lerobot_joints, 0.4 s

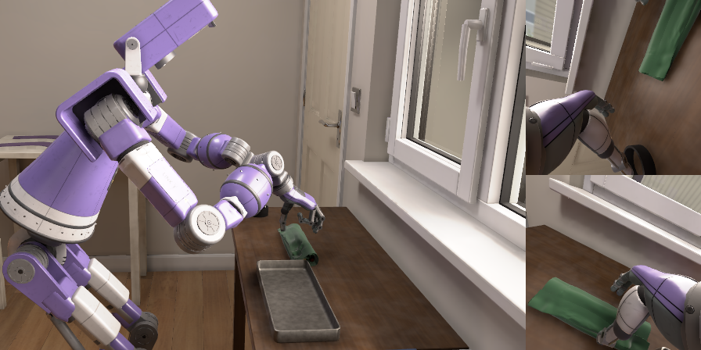R joints 65 17 -45 104 16 -85 53, 548 -12 72, 0 17 -99, 100 -1 0, 75, tips 15 2 124, 24 92 126, 6 92 125, -10 40 66. L joints 63 48 -54 123 6 -96 33, 495 255 80, 9 57 -82, -99 14 -1, 96, tips 15 9 124, 24 -102 125, 6 -102 125, -10 -40 66. Torso joints 392. Base. Camera 270 -1420 584, 12 96 -25, 99 -11 3
{"right_j1.pos": 65.3, "right_j2.pos": 17.4, "right_j3.pos": -45.4, "right_j4.pos": 104.1, "right_j5.pos": 16.4, "right_j6.pos": -85.1, "right_j7.pos": 53.0, "right_grip.pos": 78, "right_thumb_x.pos": 14.9, "right_thumb_y.pos": 1.8, "right_thumb_z.pos": 124.3, "right_index_x.pos": 23.9, "right_index_y.pos": 91.7, "right_index_z.pos": 125.8, "right_middle_x.pos": 6.0, "right_middle_y.pos": 91.7, "right_middle_z.pos": 125.4, "right_ring_x.pos": -9.9, "right_ring_y.pos": 40.4, "right_ring_z.pos": 66.2, "left_j1.pos": 63.5, "left_j2.pos": 48.0, "left_j3.pos": -53.8, "left_j4.pos": 123.2, "left_j5.pos": 6.1, "left_j6.pos": -95.9, "left_j7.pos": 33.4, "left_grip.pos": 100, "left_thumb_x.pos": 14.8, "left_thumb_y.pos": 8.8, "left_thumb_z.pos": 124.0, "left_index_x.pos": 23.9, "left_index_y.pos": -102.0, "left_index_z.pos": 125.2, "left_middle_x.pos": 6.4, "left_middle_y.pos": -102.2, "left_middle_z.pos": 125.4, "left_ring_x.pos": -9.9, "left_ring_y.pos": -40.4, "left_ring_z.pos": 66.4, "t1.pos": 391.8, "forward.pos": 0.0, "left.pos": 0.0, "turn_left.pos": 0.0}

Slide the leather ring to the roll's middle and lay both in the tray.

{"right_j1.pos": 65.4, "right_j2.pos": 16.8, "right_j3.pos": -45.7, "right_j4.pos": 103.5, "right_j5.pos": 15.9, "right_j6.pos": -84.7, "right_j7.pos": 53.2, "right_grip.pos": 78, "right_thumb_x.pos": 14.6, "right_thumb_y.pos": 2.3, "right_thumb_z.pos": 124.6, "right_index_x.pos": 23.9, "right_index_y.pos": 91.7, "right_index_z.pos": 125.9, "right_middle_x.pos": 6.0, "right_middle_y.pos": 91.7, "right_middle_z.pos": 125.4, "right_ring_x.pos": -9.9, "right_ring_y.pos": 40.4, "right_ring_z.pos": 66.3, "left_j1.pos": 57.3, "left_j2.pos": 56.9, "left_j3.pos": -57.1, "left_j4.pos": 125.6, "left_j5.pos": -2.7, "left_j6.pos": -91.4, "left_j7.pos": 33.0, "left_grip.pos": 100, "left_thumb_x.pos": 14.9, "left_thumb_y.pos": 8.3, "left_thumb_z.pos": 124.4, "left_index_x.pos": 23.5, "left_index_y.pos": -102.2, "left_index_z.pos": 124.9, "left_middle_x.pos": 6.3, "left_middle_y.pos": -101.9, "left_middle_z.pos": 125.0, "left_ring_x.pos": -9.9, "left_ring_y.pos": -40.4, "left_ring_z.pos": 66.4, "t1.pos": 391.8, "forward.pos": 0.0, "left.pos": 0.0, "turn_left.pos": 0.0}
